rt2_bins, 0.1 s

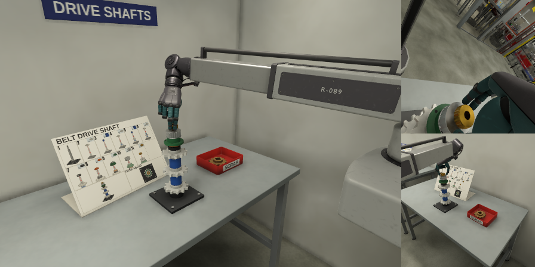R 673 310 306, 5 10 -99, -84 54 1, 40, tips 15 20 122, 24 75 123, 7 75 123, -8 31 78, -18 32 70. Base. Camera -82 680 560, 79 -51 -33, -55 -84 -1

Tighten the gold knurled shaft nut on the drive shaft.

0 128 128 128 128 128 128 160 128 130 128 128 126 128 128 126 128 128 128 128 128 128 128 128 128 128
